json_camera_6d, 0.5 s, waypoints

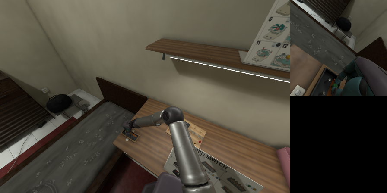R -169 316 915, -4 71 70, -86 -38 34, 0, tips 16 35 125, 16 58 126, 7 44 68, -10 41 61, -21 40 55. Base. Camera 896, 0 -73 -69
{"arm": {"position": [-0.169, 0.316, 0.915], "rotation": [-0.507, 0.593, -0.626, -0.861, -0.382, 0.335], "gripper": 0.000, "thumb": [0.016, 0.035, 0.125], "index": [0.016, 0.058, 0.126], "middle": [0.007, 0.044, 0.068], "ring": [-0.010, 0.041, 0.061], "little": [-0.021, 0.040, 0.055]}, "base": [0.000, 0.000, 0.000]}

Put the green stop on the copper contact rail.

{"arm": {"position": [-0.170, 0.320, 0.918], "rotation": [-0.507, 0.593, -0.625, -0.861, -0.382, 0.335], "gripper": 0.000, "thumb": [0.015, 0.041, 0.124], "index": [0.017, 0.053, 0.124], "middle": [0.007, 0.044, 0.068], "ring": [-0.010, 0.041, 0.061], "little": [-0.021, 0.040, 0.055]}, "base": [0.000, 0.000, 0.000]}
